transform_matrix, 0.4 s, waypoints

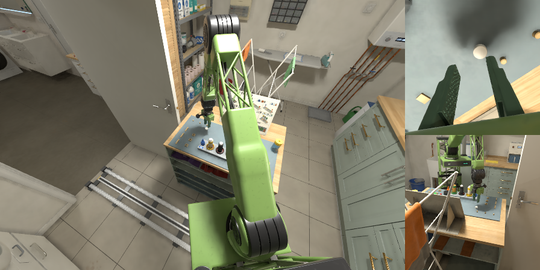R 813 33 919, 0 -1 -100, 90 45 -1, 37. Base. Head -8 50. Camera 17 184 1759, 64 -9 -77, -14 -99 0
matrix: -0.446 0.895 -0.003 0.813 0.895 0.446 -0.005 0.033 -0.003 -0.005 -1.000 0.919; gripper: 0.037
base: 0.000 0.000 0.000
head: -0.139 0.871

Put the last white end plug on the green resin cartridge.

matrix: -0.453 0.891 -0.003 0.825 0.891 0.453 -0.001 0.036 0.000 -0.003 -1.000 0.891
head: -0.136 0.872
